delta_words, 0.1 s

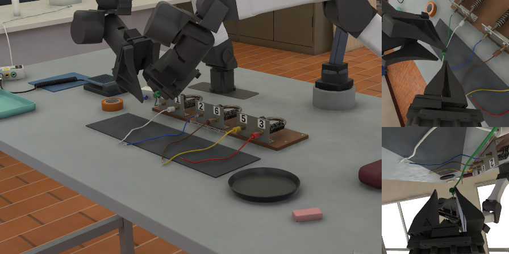R -106 383 1305, 52 51 -68, 80 -3 60, 40. L -64 353 1275, -49 72 50, 74 64 -20, 1. Camera 1293, -1 33 94, 100 4 0

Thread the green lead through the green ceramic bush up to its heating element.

R left 3 down 4 away 3 tipaway 7 cw 3 tipright 1 L left 3 up 3 near 4 cw 4 tipleft 5 close 1
